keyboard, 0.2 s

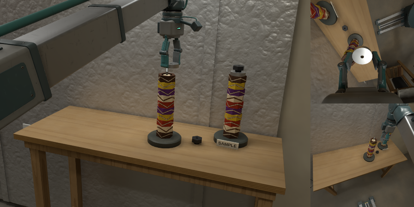R 56 185 1002, 1 100 -1, -62 0 -78, 53. Camera 506, 1 31 95, 100 -3 0

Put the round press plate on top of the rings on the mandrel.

> a14 r3 w41 q1 x8
